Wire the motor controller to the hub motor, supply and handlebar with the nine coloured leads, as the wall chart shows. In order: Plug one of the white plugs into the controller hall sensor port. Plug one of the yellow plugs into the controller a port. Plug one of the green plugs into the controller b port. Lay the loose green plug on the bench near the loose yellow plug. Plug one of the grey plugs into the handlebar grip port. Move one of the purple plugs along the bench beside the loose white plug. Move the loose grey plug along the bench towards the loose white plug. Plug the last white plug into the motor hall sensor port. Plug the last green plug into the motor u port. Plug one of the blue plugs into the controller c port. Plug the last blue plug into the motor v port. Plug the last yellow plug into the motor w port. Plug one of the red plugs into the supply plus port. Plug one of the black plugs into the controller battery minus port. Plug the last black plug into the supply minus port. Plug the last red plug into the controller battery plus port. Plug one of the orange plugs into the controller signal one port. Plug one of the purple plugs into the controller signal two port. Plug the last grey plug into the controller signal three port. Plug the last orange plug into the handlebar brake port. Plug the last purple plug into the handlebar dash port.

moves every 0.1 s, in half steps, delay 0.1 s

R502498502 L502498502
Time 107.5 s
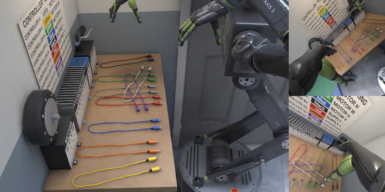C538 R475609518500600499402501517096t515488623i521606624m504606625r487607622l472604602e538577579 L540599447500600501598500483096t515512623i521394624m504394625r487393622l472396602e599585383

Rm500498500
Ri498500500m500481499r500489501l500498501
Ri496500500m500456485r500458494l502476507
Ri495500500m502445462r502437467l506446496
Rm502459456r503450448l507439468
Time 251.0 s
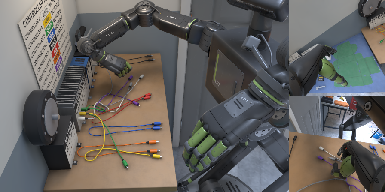C538 R467669509511591540596501473015t517526606i517569608m507543574r490540566l479539560e497607529 L530598333499600501597501526096t515512623i521394624m504394625r487393622l472396602e621578316

hold
hold
hold
hold
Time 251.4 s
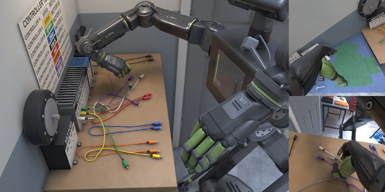C538 R465670509512591541596500473015t517526606i517569608m507543574r490540566l479539560e496607528 L528599333500600501597500526096t515512623i521394624m504394625r487393622l472396602e620578316

hold
R518498513500502500500
R531498525500506500500
R548500539500510500500
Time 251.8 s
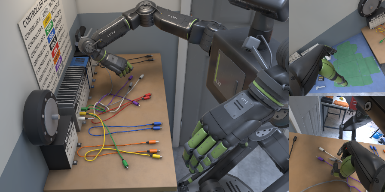C538 R469670511512591540596500471015t517526606i517569608m507543574r490540566l479539560e499607531 L529599333499600501597500526096t515512623i521394624m504394625r487393622l472396602e620578316

R562502551500514500500
R572514558500518500500
R572532558500522500500
R558552546500520500500
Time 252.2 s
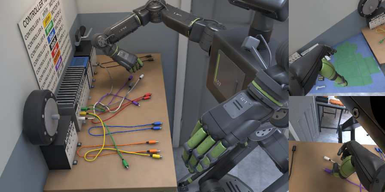C538 R483673523517591539591500459015t517526606i517569608m507543574r490540566l479539560e512610546 L529598333499600501597500526096t515512623i521394624m504394625r487393622l472396602e620578316

R538564529500516500500
R520560514498510499500
R507546505
R500524500
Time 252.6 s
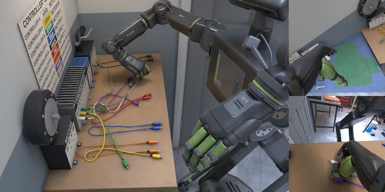C538 R489686527521591537588500452015t517526606i517569608m507543574r490540566l479539560e515615549 L529598333499600501597500526096t515512623i521394624m504394625r487393622l472396602e620578316

R501506498
R501498498
hold
hold
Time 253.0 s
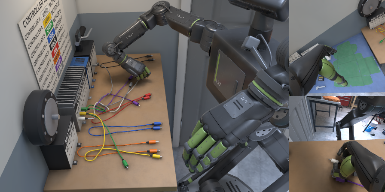C538 R489687527520591537588500452015t517526606i517569608m507543574r490540566l479539560e515615548 L529598333499600501597500526096t515512623i521394624m504394625r487393622l472396602e620578316

hold
R498498499
hold
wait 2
R500512500t501505500i501495500
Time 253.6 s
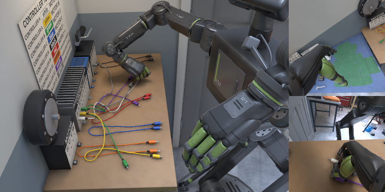C538 R489687527520591537588500452015t517526606i517569608m507543574r490540566l479539560e515615548 L529598333499600501597500526096t515512623i521394624m504394625r487393622l472396602e620578316

R500526500500498500500
R502526501t500504500i500495500e490502490
R500518500i501495500
Rt500501500i501495500
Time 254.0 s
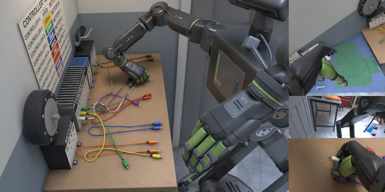C538 R488692527520591537588500453008t518530606i518563608m507543574r490540566l479539560e513615547 L529598333499600501597500526096t515512623i521394624m504394625r487393622l472396602e620578316

Rt500501500i501495500
Rt500503500i500495500
Rt500504500i500495500
R502500501t500500499i500499499
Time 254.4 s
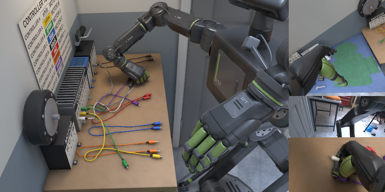C538 R489692527520591537588500453003t517532607i518558609m507543574r490540566l479539560e513615547 L529598333499600501597500526096t515512623i521394624m504394625r487393622l472396602e620578316

Rt501504498i501495497m500500499r500500499l500500499
Rt501509495i502491494m500500497r500500497l501500497
Rt501512494i502489493
Rm500500497r500500497l501501497
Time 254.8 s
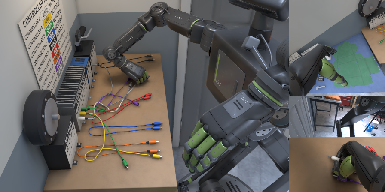C538 R489693527520591537588500453001t518534606i519557607m507543572r490540564l479539557e513615547 L529598333499600501597500526096t515512623i521394624m504394625r487393622l472396602e620578316

Rt501512495i502488494m500500497r500500497l501500497
R502486497t502517491i504483490m500500497l500500498
R505464493502498501500t502520489i503481488m500500497r500500497l500500498
R512442479502492501500t504521487i501480487m500500497r500500497l500500498
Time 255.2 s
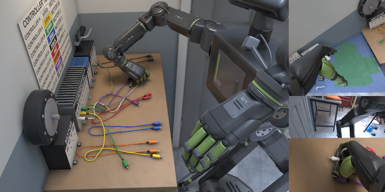C538 R489689527519591537588500453001t516534606i520556608m507543568r491540561l479539555e514615548 L529599333499600501597500526096t515512623i521394624m504394625r487393622l472396602e620578316

R526426457502484504500m500500497l500501498
R534424431503476507500m500500497r499501498l500501498
R538434409504468508500
R532446396503462510500e456470462
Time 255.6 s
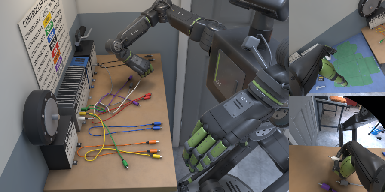C538 R495674513508591541595506469001t517534606i519556608m507543564r490541558l479540552e515611548 L529598333499600501597500526096t515512623i521394624m504394625r487393622l472396602e620577316

R521454387502458511500m500501499r500501498l500501499e438462442
R507460383502456511500e424458417
R497468380501452513500e421456400
R491472381498450513500i505480486m500501499r500502499l500501500
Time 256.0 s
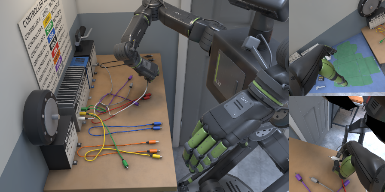C538 R496666488485590542599515503001t517534606i519556608m507544563r490542556l478541551e500602531 L529599333499600501597500526096t515512623i521394624m504394625r487393622l472396602e620578316

R491472381498448513500
R487476383495446514500e453460376
R481480386492446514500e471450379
R471486389492444514500e481460386
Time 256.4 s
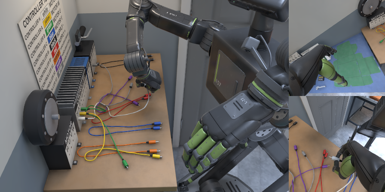C538 R492661461461588529588526540001t517534606i519556608m507545563r490543556l478542551e489593505 L529599333499600501597500526096t515512623i521394624m504394625r487393622l472396602e620577316

R462496392491444513500e487482398
R450506398489446512500
R439514403487446511500
R433518408487446508500
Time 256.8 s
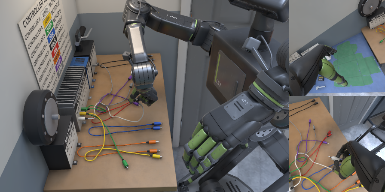C538 R481661437447585503562536569001t517534606i519556608m507545563r490543556l478542551e487591486 L529599333499600501597500526096t515512623i521394624m504394625r487393622l472396602e620577316

R430522409487446508500
R430522409487450508500
R430522409485452507500
R426524408487454505500
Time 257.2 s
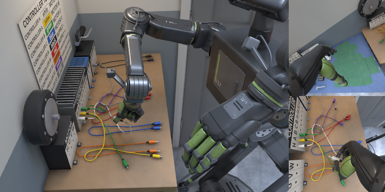C538 R465666415447581475531546583001t517534606i519556608m507545563r490543556l478542551e486596475 L529599333499600501597500526096t515512623i521394624m504394625r487393622l472396602e620577316

R424526414488458504500
R421534424489464502500
R418542439489468502500
R426544462492476501500
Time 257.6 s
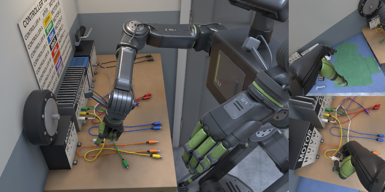C538 R449674397456578456507552585001t517534606i519556608m507545563r490543556l478542551e486605466 L529599333499600501597500526096t515512623i521394624m504394625r487393622l472396602e620577316

R441540483494488501500
R462526498496496502500
R482512504
R495502507499500502500
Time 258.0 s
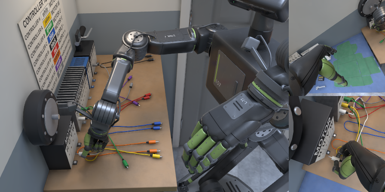C538 R440680394458576451501554584001t517534606i519556608m507545563r490543556l478542551e486611463 L529599333499600501597500526096t515512623i521394624m504394625r487393622l472396602e620577316

hold
hold
hold
hold
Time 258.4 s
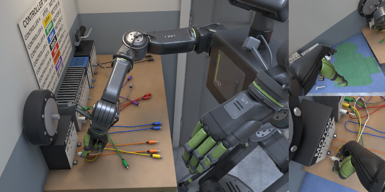C538 R440680394458576451501554584001t517534606i519556608m507545563r490543556l478542551e486611464 L529599333499600501597500526096t515512623i521394624m504394625r487393622l472396602e620577316

R501498506
hold
hold
hold
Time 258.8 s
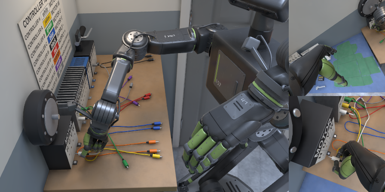C538 R440680395458576451501554584001t517534606i519556608m507545563r490543556l478542551e486611464 L529599333499600501597500526096t515512623i521394624m504394625r487393622l472396602e620577316

hold
hold
hold
hold
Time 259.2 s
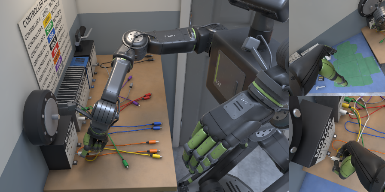C538 R440680395458576451501554584001t517534606i519556608m507545563r490543556l478542551e486611464 L529599333499600501597500526096t515512623i521394624m504394625r487393622l472396602e620577316

R499498502501498496500
R494498501500498490500
R490496500499498487500
R488496499499498492500
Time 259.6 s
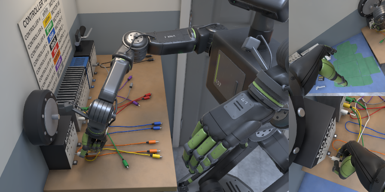C538 R439680395463579451503554584001t517534606i519556608m507545563r490543556l478542551e486612463 L529599333499600501597500526096t515512623i521394624m504394625r487393622l472396602e620577316

R490498500
R492498501
R493498503
R493498503
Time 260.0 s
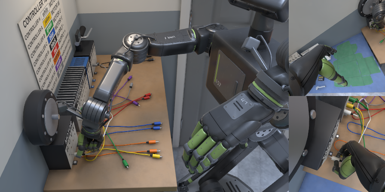C538 R437680394464579450503554584001t517534606i519556608m507545563r490543556l478542551e486613462 L529599333499600501597500526096t515512623i521394624m504394625r487393622l472396602e620577316

hold
R496498502
hold
R499496502500502500500
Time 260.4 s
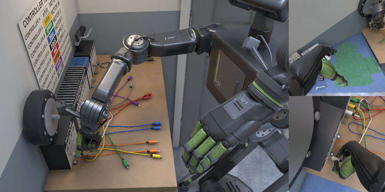C538 R435680394464579450503554584001t517534606i519556608m507545563r490543556l478542551e486613461 L529599333499600501597500526096t515512623i521394624m504394625r487393622l472396602e620577316

R499496502
R497496500498502499500
R496498502500502497500
L500498503
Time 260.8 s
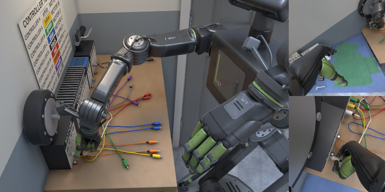C538 R435680394465579451505554584001t517534606i519556608m507545563r490543556l478542551e487613460 L529599333499600501597500526096t515512623i521394624m504394625r487393622l472396602e620577316

R496498502500502500500
hold
R495496504
R495496504
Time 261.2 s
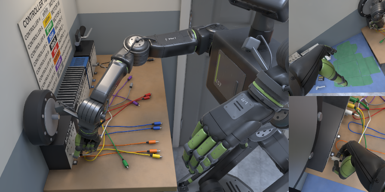C538 R435680394464580451506554584001t517534606i519556608m507545563r490543556l478542551e487614460 L529599333499600501597500526096t515512623i521394624m504394625r487393622l472396602e620577316

hold
hold
R492498504499498502500
R489498505500496503500
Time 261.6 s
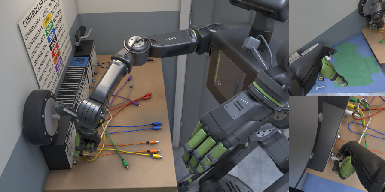C538 R434680394464579451506555584001t517534606i519556608m507545563r490543556l478542551e487614460 L529599333499600501597500526096t515512623i521394624m504394625r487393622l472396602e620577316

R488498506
R489498505500500500500
R488498504498504499500
R486496502500506497500
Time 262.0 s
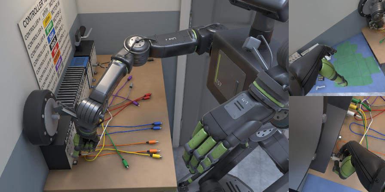C538 R433681394465579451505554584001t516535606i519556608m507545563r490543556l478542551e487614459 L529599333499600501597501526096t515512623i521394624m504394625r487393622l472396602e620577316

R483496503500506497500
R482496502500506497500
R480496503e503514485
R479496502500504500500e506518485 Le501504498
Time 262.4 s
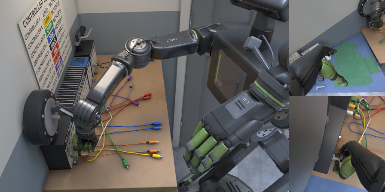C538 R433680394465580452510554583001t516535606i518556608m507545563r490543556l478542551e488616457 L529598333499600501597501526096t515512623i521394624m504394625r487393622l472396602e620577316

R477496501500504497500e508516479
R480496501e507512480
R480496501500502500500e509508484
R480496501e507510483
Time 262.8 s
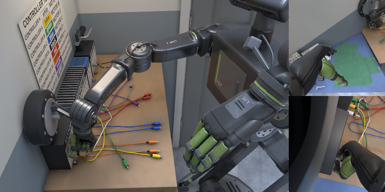C538 R432680394465581453513554583001t514536605i518557608m507545563r490543556l478542551e489618455 L529598333499600501597501526096t515512623i521394624m504394625r487393622l472396602e620578316

R484498501499498504500
R492498504498494506500
R498498506499492504500
R504500505501492506500
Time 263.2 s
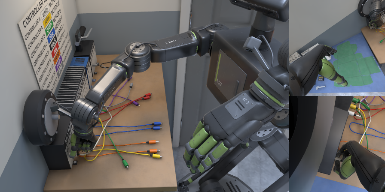C538 R432680394465580451508554583001t515535606i518557608m507545563r490543556l478542551e487619458 L529599333499600501597501526096t515512623i521394624m504394625r487393622l472396602e620577316

hold
hold
hold
R500498503t502511495i502489494
R502494504t500500499i500499500
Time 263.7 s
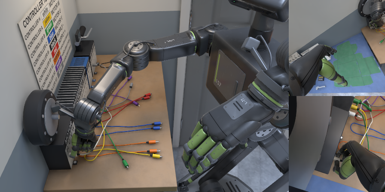C538 R432680394464580451506554584001t516535606i518557608m507545563r490543556l478542551e487618459 L529599333499600501597500526096t515512623i521394624m504394625r487393622l472396602e620577316

R512482514t500498500i500502500
R524468522500496500500t500496501i499503500
R539458525504478501500t500490500i499511499m500499503r500499502l500499501
R551460521510458503500t501492500m500499506r500496504l501498505
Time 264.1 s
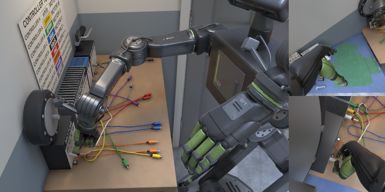C538 R437675397467580450500553585008t516530607i518562609m507545563r490543556l478542551e485614467 L528599333499600501597500526096t515512623i521394624m504394625r487393622l472396602e620577316

R554470514517446504500i499507499r500499505l500499503
R550480506518440506500m500500506r500499503l501499505
R546488501516436509500m500500506r500501504l501499504
R543490498513436509500
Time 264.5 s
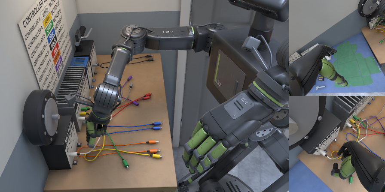C538 R448670399486585449460542582016t517525606i517569608m507544571r490541561l479540557e484609475 L529599333499600501597500526096t515512623i521394624m504394625r487393622l472396602e620578316

R541494497512438511500r500501503l500499502
R541496495511438513500r500500502
R541498495510436514500l500500501
R539498493508438516500m500499501r500499501
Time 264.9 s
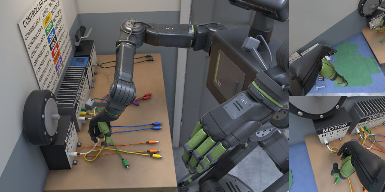C538 R457670397501589454423530556016t517525606i517569608m507544574r490541565l478539559e484606480 L529599333499600501597500526096t515512623i521394624m504394625r487393622l472396602e620577316

R538502495506438516500r500499501
R539506493503436517500
R539510493500438517500e501496530
R539514493498438516500
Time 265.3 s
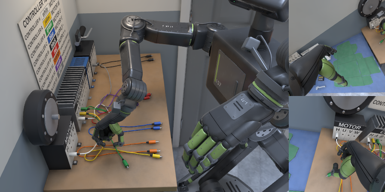C538 R466671395510591459403517515016t517525606i517569608m507543575r490540566l479539559e484605486 L528599333499600501597500526096t515512623i521394624m504394625r487393622l472396602e620578316

R536522494496438517500
R532532493494438515500
R526542494492440514500
R521546495492448511500
